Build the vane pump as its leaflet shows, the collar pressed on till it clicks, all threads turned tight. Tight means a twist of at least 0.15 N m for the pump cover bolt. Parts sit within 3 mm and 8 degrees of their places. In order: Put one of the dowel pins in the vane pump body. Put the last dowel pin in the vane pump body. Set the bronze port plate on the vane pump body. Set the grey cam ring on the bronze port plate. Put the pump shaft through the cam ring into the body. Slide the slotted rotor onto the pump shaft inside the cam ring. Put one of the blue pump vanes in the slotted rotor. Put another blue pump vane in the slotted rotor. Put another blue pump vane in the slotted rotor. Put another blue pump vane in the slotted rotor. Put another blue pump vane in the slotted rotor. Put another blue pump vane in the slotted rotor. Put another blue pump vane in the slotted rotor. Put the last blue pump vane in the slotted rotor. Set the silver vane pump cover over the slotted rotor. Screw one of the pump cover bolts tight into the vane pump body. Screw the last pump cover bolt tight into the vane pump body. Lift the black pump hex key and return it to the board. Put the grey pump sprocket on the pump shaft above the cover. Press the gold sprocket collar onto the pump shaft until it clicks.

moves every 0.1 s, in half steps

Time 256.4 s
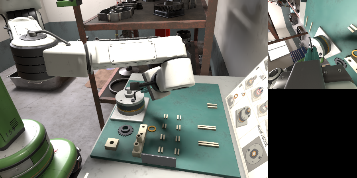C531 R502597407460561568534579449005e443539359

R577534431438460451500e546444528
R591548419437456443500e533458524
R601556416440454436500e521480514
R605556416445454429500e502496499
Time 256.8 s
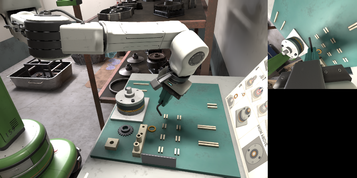C531 R520606391477594524574533441005e450531364

R609556419451454426500e480508488
R604552423458456423500e465532475
R599548435467458423500
R575544454478464435500
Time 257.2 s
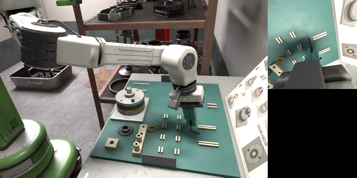C531 R542617375527596495590473467005e445537360

R549542472486472451500
R525532487492484472500e478544491
R507524496e490524498
R500512500e496508500
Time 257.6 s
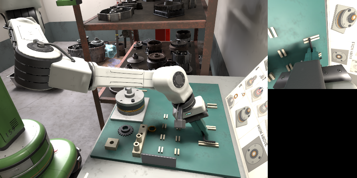C531 R549623372549587495585451481005e440547358

Re497502499
hold
hold
hold
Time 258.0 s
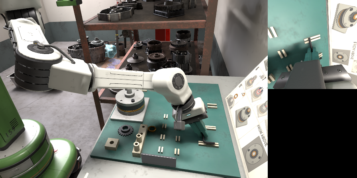C531 R549624372549587495585451481005e440547358

R500490500
R496480502501502502500
R477466512506508520500
R454458528511516544500
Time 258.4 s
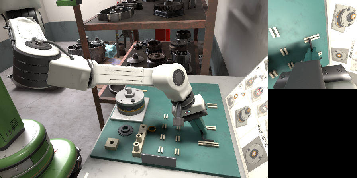C531 R547621373544590495587456478005e440543358

R428450553520524564500
R404450572529528577500
R392446583535530581500e549454533
R389442587539530579500e540468529
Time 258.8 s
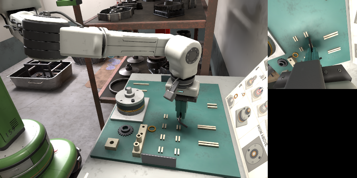C531 R529611385496600508590507457005e449531363

R390440588544528576500e531492520
R394442591549528576500e515514512
R401446587554530573500e506530503
R409454581554530569500
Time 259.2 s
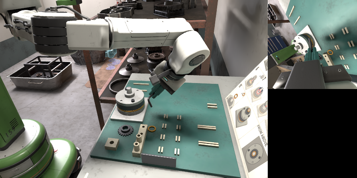C531 R507599403453577543561564453005e453531366

R433476562546524555500
R459498542535516538500
R479512520520510521500
R492512506
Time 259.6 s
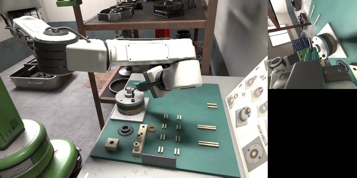C531 R497597412441547566533588466005e451542364

R498508501
hold
hold
hold
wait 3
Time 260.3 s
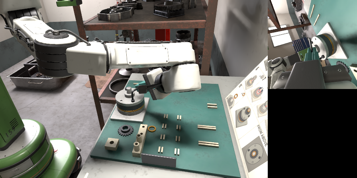C531 R496598412441547566532588466005e451543364

R499502503502496499500
R497506504502494499500
R499506503500496500500
R500504500
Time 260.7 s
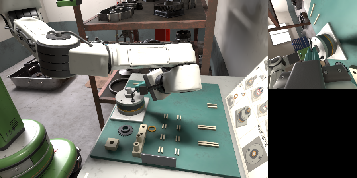C531 R496599413440546565533589468005e452544365

R500504500500502500500
R500502500500506500500e499494498
R502502499500508500500e490494494
R502500499500508500500
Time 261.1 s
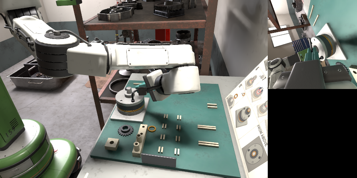C531 R497600413442547567532588466005e451543365

R500502500500502500500
R498500501500496500500
hold
hold
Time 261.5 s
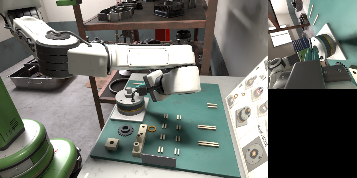C531 R496600413441547566532588466005e451543365

hold
R502500499500506500500
R504500498500512500500
R504500495500520500500
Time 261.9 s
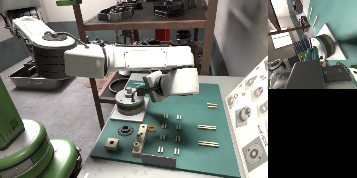C531 R497600412445547570530588465005e450544364

R506500495500526500500
R507500492500530500500
R509500491500532500500
R507500492500530500500e454514477
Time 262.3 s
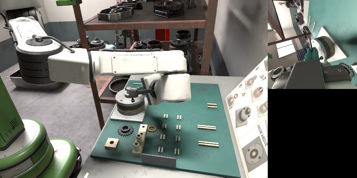C531 R498600411460547579523588459005e443544359

R505500493500522500500e461516482
R501500497500506500500
R498500501500490500500
R497500504500490500500
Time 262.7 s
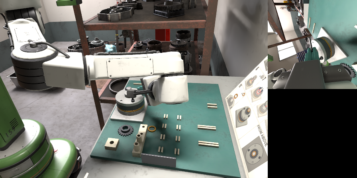C531 R499600411461546580522589459005e440546358

R498500501500494500500
hold
hold
R500490500
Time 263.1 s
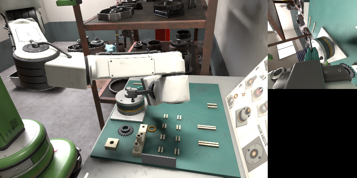C531 R498600411461546579523589460005e441547358

R501484497496498497500
R514482484484490490500
R533488467467478479500
R558510447450466465500e552440527
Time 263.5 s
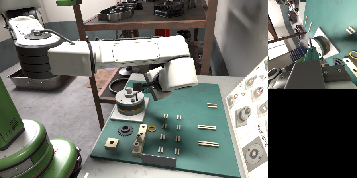C531 R503598406459562566537578449005e444541359

R580534429442458453500e557448536
R595548419440456445500e546460532
R601554416444456439500e528480519
R603554417451456435500e507496505
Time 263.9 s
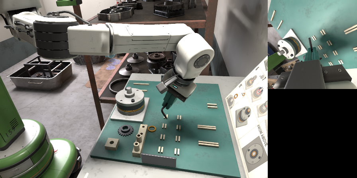C531 R523608390477594523577533445005e453533366

R606554418456456433500e490506494
R606552422460456428500
R599550431467458427500
R578546451477464438500
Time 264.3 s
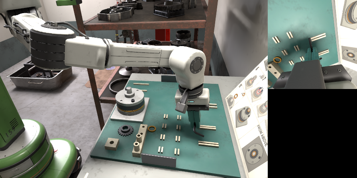C531 R544618375522597498593478470005e450538363

R551542469485472454500
R527534486492484472500e481532490
R507524496
R500510500
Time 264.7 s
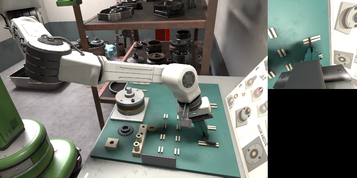C531 R549624372538592497590462480005e446545361

hold
R498502501
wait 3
R500500500500500500510
R500500500500500500506
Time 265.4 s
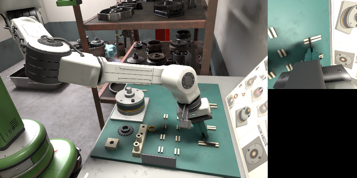C531 R549625372538592497590462480005e445545361

hold
hold
hold
hold
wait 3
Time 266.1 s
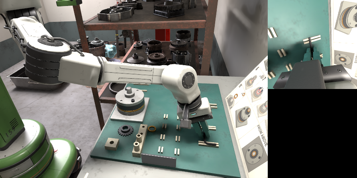C531 R549625372539592497590462480011e446545361

hold
R498498501
R492486502
R488472502
R490474498
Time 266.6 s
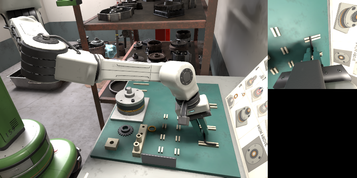C531 R548621372538592497590462480011e444543360

R496490500
hold
hold
hold
R490494503501500502533
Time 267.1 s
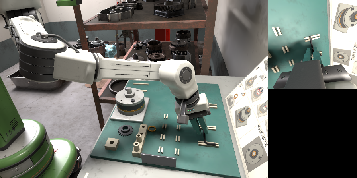C531 R547621372538592497590462480011e444543359

R476488506501498506500
R449486511501496511500
R426488514500496513500e462468479
R402488519502494517500
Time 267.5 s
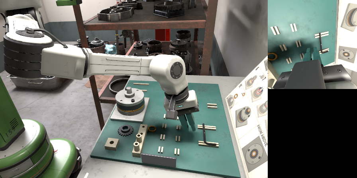C531 R535618375531595498593469482011e438539356

R388490522501494520500
R380492524501494520500e435464475
R378492525501494520500e441458481
R377492523502494521500
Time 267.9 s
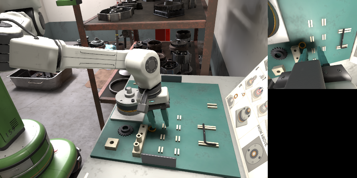C531 R510616379518598500597482486039e425531351

R379496522502494521500
R385498521499494521500e447470489
R394506521499494521500e461474495
R421516516499494516500e476486497
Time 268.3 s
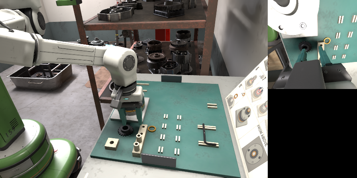C531 R487617383504600500599496490044e414525349

R447524511502496512500
R476520506
R492514502
R500506500
